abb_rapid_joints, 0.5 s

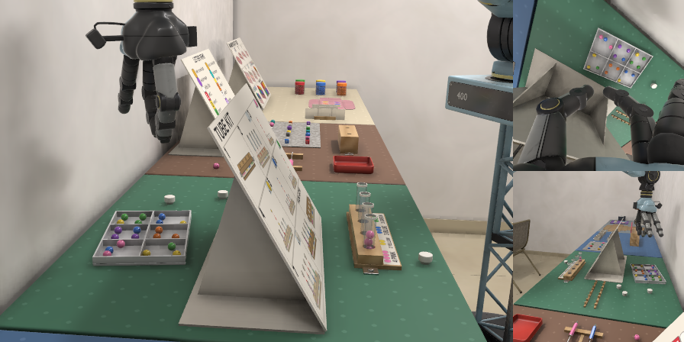R joints -15 52 -12 61 10 69 89, 901 140 220, -2 0 -100, 9 -100 0, 16, tips 0 -21 176, 30 125 157, 0 18 178, -30 124 157. Torso joints 498. Base. Camera 1054 1055 402, -31 -91 -27, -95 32 1
MoveAbsJ [-15.3,51.9,-12.0,61.5,10.4,68.9,88.6], vmax, fine, tool0;
g_MoveTo 15.5;
Set_thumb [0.0,-20.5,176.1];
Set_index [30.3,124.8,156.9];
Set_middle [0.0,18.3,178.2];
Set_ring [-30.3,124.2,157.2];
Set_torso [498.0];
Set_base [0.0,0.0,0.0];

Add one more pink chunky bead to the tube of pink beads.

MoveAbsJ [-12.0,65.3,-11.3,50.3,11.7,65.6,87.4], vmax, fine, tool0;
Set_thumb [0.0,-20.1,176.1];
Set_index [30.3,124.2,156.7];
Set_middle [0.0,18.4,178.2];
Set_ring [-30.3,123.6,157.6];
Set_base [0.2,0.0,0.0];
